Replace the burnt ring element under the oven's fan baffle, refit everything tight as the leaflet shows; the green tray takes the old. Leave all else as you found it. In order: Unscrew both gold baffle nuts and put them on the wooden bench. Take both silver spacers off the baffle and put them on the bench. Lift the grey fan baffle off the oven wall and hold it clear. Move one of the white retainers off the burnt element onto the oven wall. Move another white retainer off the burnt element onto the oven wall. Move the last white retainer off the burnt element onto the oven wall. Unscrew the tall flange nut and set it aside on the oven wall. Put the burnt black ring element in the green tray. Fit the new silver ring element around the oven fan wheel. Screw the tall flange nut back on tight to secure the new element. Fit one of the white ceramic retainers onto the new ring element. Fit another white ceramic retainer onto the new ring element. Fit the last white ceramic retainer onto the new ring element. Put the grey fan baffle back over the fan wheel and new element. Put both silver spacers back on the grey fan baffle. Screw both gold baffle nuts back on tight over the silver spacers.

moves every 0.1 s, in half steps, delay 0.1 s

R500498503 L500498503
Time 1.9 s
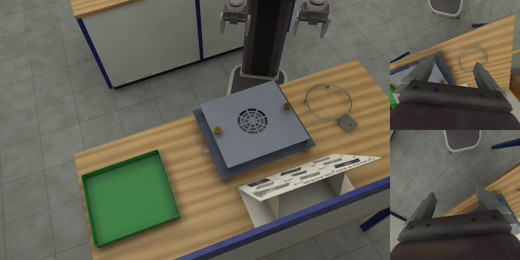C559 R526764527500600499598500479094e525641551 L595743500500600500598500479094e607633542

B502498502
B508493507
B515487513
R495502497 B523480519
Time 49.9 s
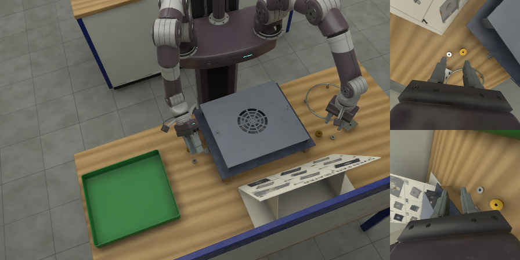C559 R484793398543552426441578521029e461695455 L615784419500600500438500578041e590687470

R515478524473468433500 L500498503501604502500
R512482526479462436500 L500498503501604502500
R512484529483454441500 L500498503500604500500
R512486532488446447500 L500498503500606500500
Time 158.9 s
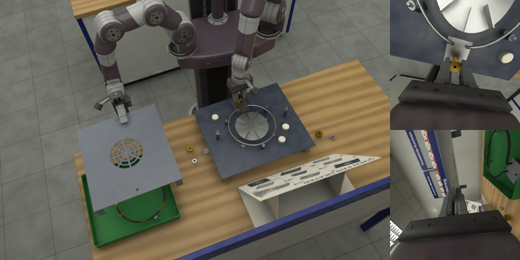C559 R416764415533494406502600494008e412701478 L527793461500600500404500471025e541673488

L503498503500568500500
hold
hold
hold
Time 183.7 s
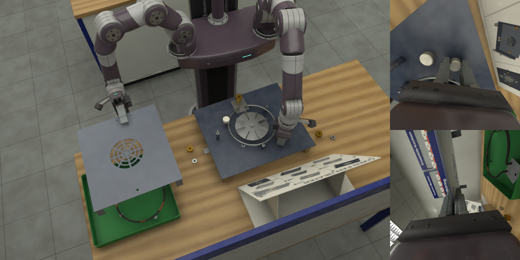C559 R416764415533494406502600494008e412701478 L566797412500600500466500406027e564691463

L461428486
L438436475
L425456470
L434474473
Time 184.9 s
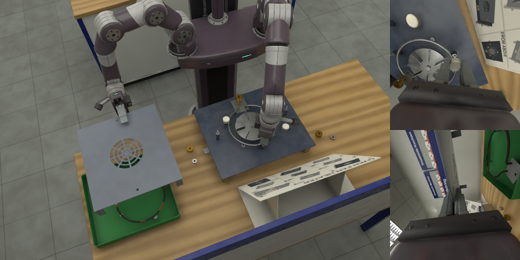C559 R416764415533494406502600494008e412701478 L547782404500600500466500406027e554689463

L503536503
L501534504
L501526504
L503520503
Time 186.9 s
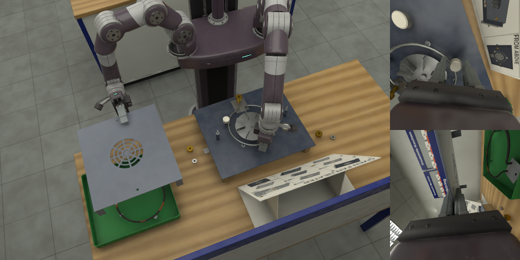C559 R416764415533494406502600494008e412701478 L547792405500600500466500406040e554694460

L509470511
L525462526
L548468543
L567492561
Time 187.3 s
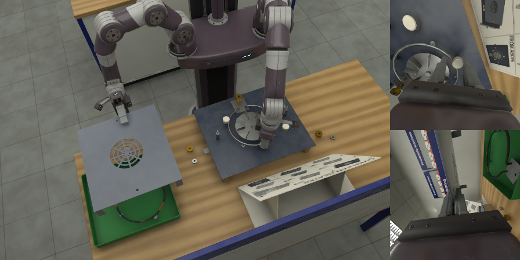C559 R416764415533494406502600494008e412701479 L551786408500600499466499406040e557687465

L578508570
L579514572502500499500
L568514563
L549512547
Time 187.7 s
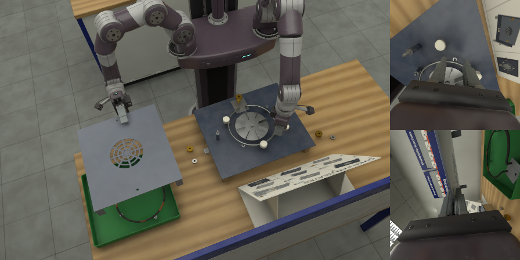C559 R416764415533494406502600494008e412701478 L567788422499600499466499406040e566681471

L531506529
hold
L504500505
hold
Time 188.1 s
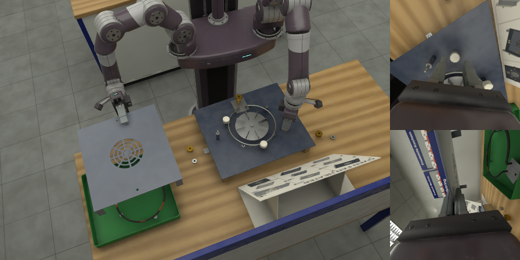C559 R416764415533494406502600494008e412701478 L572789427500600500466500406040e568680472

hold
L503504503
L503512503
L503522503
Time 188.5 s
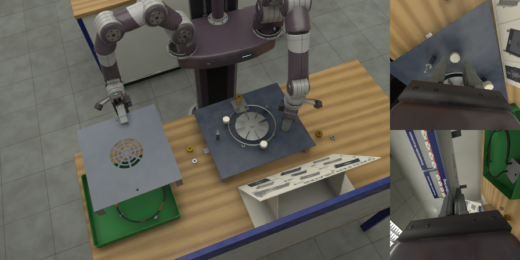C559 R416764415533494406502600494008e412701478 L572790427500600500466500406040e568681472

L503530503
L503532503
L500526503
L500520503
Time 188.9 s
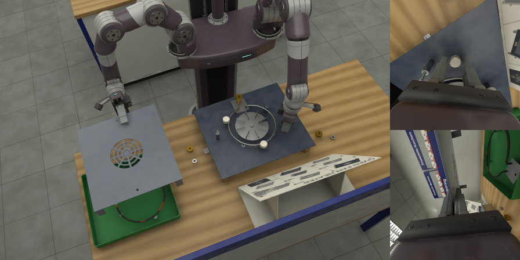C559 R416764415533494406502600494008e412701478 L572797427500600500466500406040e568685469

L503512503
L503504503
hold
hold
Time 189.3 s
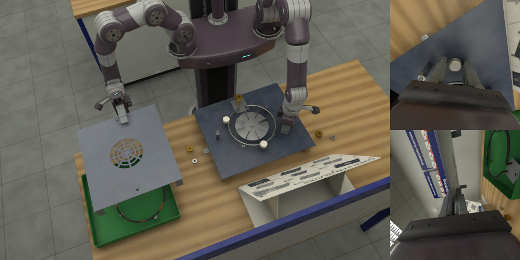C559 R416764415533494406502600494008e412701478 L572799427500600500466500406040e568686468

hold
L501498502500500500460
hold
hold
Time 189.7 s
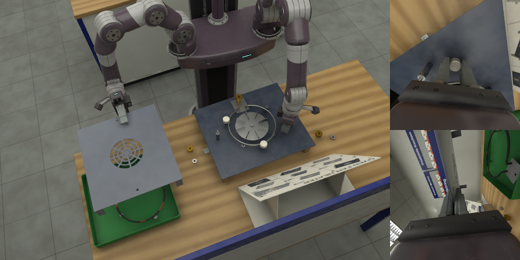C559 R416764415533494406502600494008e412701478 L572799427500600500466500406027e568687468

hold
L501492504
L501480504
L495462512
L484446527
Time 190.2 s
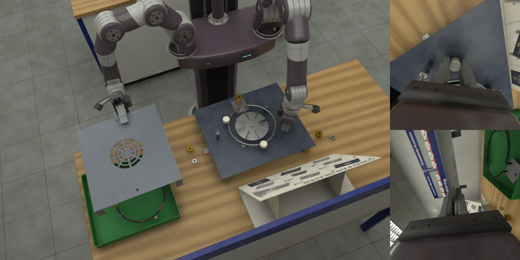C559 R416764415533494406502600494008e412701478 L571795428500600500466500406027e567683470

L470442545
L456450562
L450462570
L450472573
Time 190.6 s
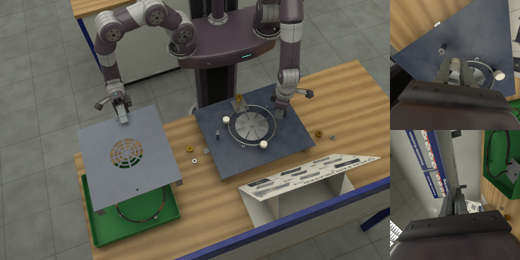C559 R416764415533494406502600494008e412701478 L563785439501600499466499406027e562672482

L458478564
L471484546
L484492527
hold
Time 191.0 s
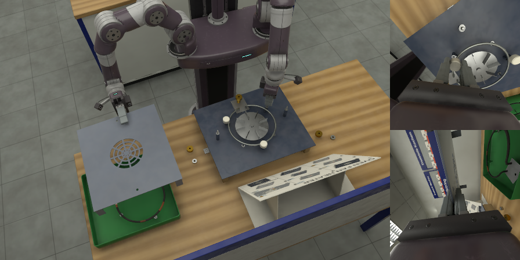C559 R416764415533494406502600494008e412701478 L555781449500600500466500406027e559668490

hold
hold
hold
L501508504
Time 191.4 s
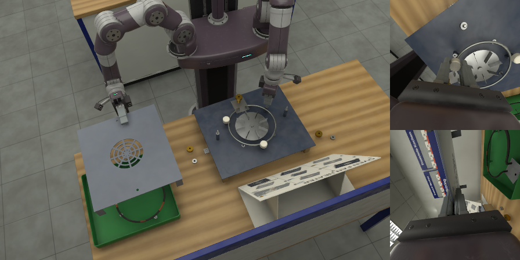C559 R416764415533494406502600494008e412701478 L555781449500600500466500406027e559668490

L501520504
L503530503
L503536500
L501534502
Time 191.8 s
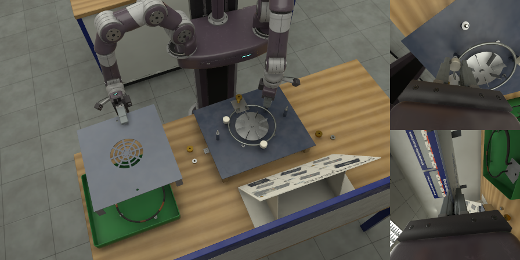C559 R416764415533494406502600494008e412701478 L555788449500600501466501406027e558671485

L503526503
L501520504
L501518504
L503518503
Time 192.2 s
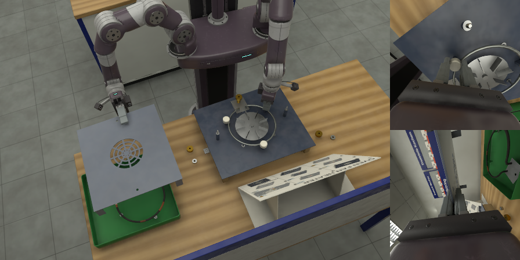C559 R416764415533494406502600494008e412701478 L555793450500600500466500406027e558674482

L503516503
L503516503
hold
L503506503
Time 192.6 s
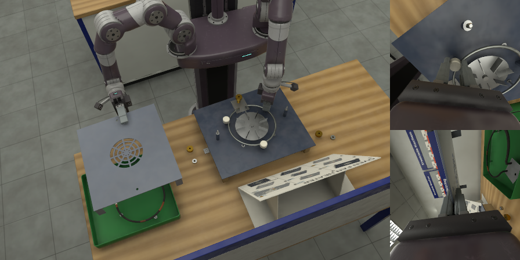C559 R416764416533494406502600494008e412701478 L555793449500600500466500406027e558675481

L503498503
L503496503
hold
hold
L503494503
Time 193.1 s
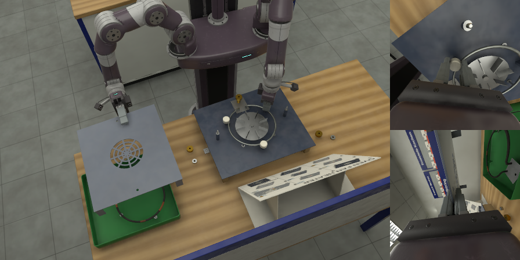C559 R416764415533494406502600494008e412701478 L555793449500600500466500406027e558674482

L503498503
hold
L503498503500500500500
hold
L503498503500500500513
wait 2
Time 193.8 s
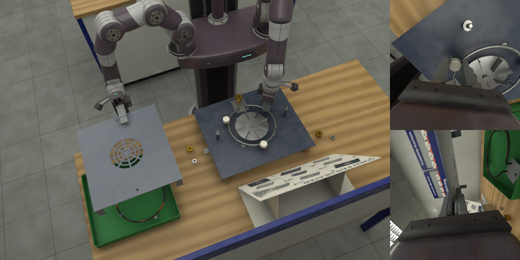C559 R416764415533494406502600494008e412701478 L555793450500600500466500406040e558674482

hold
hold
L501488502
L503474503
R514492507494494500500 L505458503500486500500
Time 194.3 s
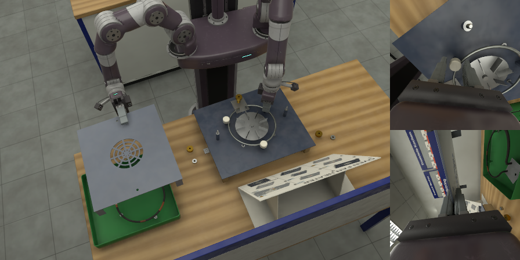C559 R416764415533494406502600494008e412701478 L555791449500600500466500406040e558673484

R529492509494488500500 L510446499500468500500
R557492514492478499500 L526448490500452500500
R582492518492466499500 L545458479501440502500
R601490521494458500500 L559476473501434502500
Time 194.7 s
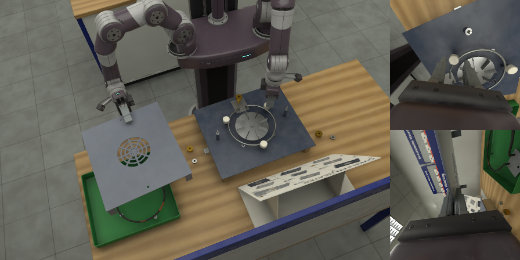C559 R425764417546494412502600494008e413701477 L559781448500600499494499400040e562668489

R610490523494454500500 L563492472502432499500
R615490525494452500500 L566500469500430497500
R612492524495452497500 L564504470499432498500
R613492523495452497500 L566506472500432500500
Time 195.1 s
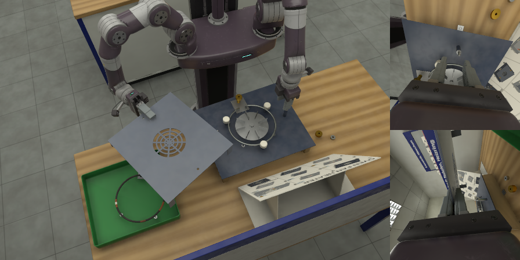C559 R449763421575496434502600496008e419699469 L573779441500600500544500410040e568670485

R611492520496452498500 L566508472500432500500
R610492516496452498500 L566508472500432497500
R608492514496452495500 L566506472500432497500
R604492510496452495500 L564506470499432498500
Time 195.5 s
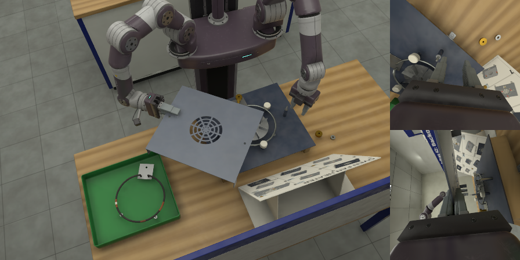C559 R474763425594497467502600497008e432699457 L587780434500600501583501444040e575674480

R603492505497454497500 L564508470499432498500
R603496503497454497500 L564508470499432498500
R599502501499454496500 L563508472499432498500
R584518501499456496500 L563506472499432498500
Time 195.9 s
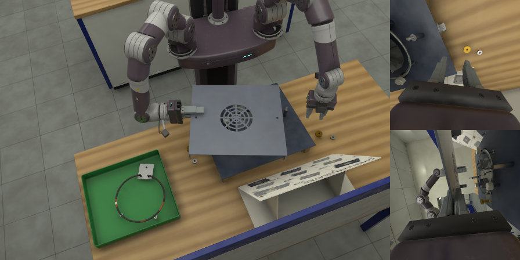C559 R497763425600499505501600497008e449701445 L601782427500600500600500493040e583681475

R564536503499460496500 L563506472499434498500
R537548502500472494500 L552506478499444498500
R514552504500486494500 L539504484499458498500
R503542503 L521500490499476498500
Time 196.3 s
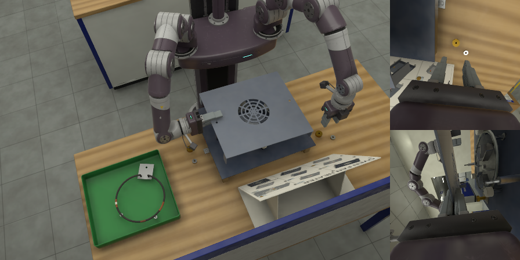C559 R508771425595499532501600498008e457710438 L612784421500600500594500535040e588686472

R500526503
R498510504 L500498503
L500498503500500500500
hold
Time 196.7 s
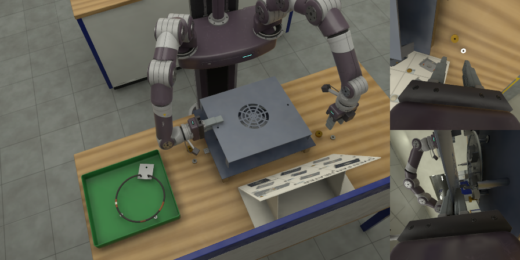C559 R508778425594500533501600498008e458717436 L615784419500600500589500545040e590687471

R501494502503500492500
R501494502505500490500
R500496503
R500496503503500492500
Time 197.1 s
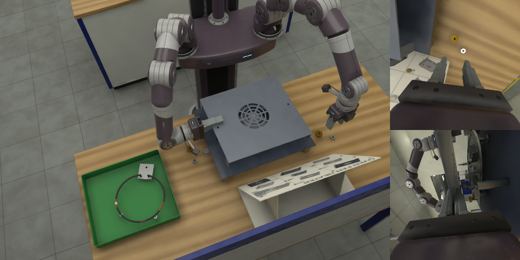C559 R509778425594498533502600499008e458718436 L615784419500600500589500545040e590687471

R500494503
hold
hold
hold
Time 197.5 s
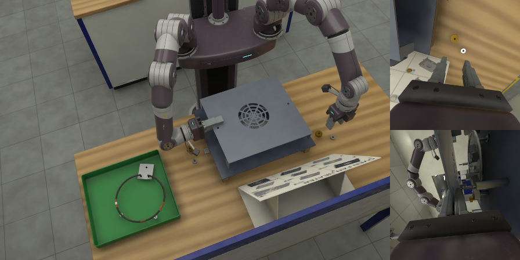C559 R509779425594497533503600500008e458718436 L615784419500600500589500545040e590687471

R498494501502500493500
R497494503 L497498503
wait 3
R500496503
R500500503 L498498501
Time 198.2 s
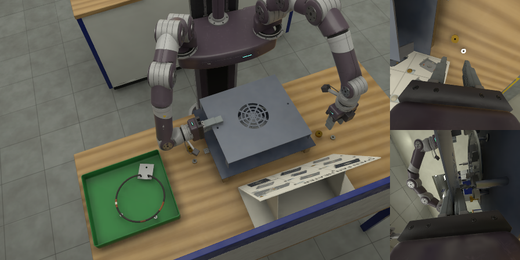C559 R508779425594497533503600501008e457719436 L615784419500600500589500545040e590687471

R498504501
R498506501502500493500
R500506503
R500506503
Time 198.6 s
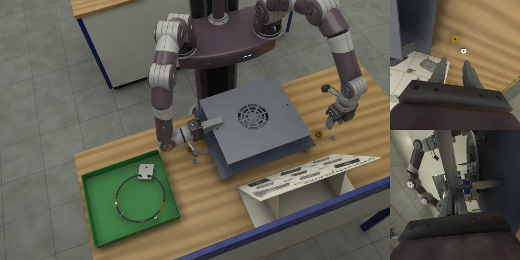C559 R508781425594496533504600501008e457721435 L614784419500600500589500545040e590687471

R500506503
R500504503
R500506503
R500510503
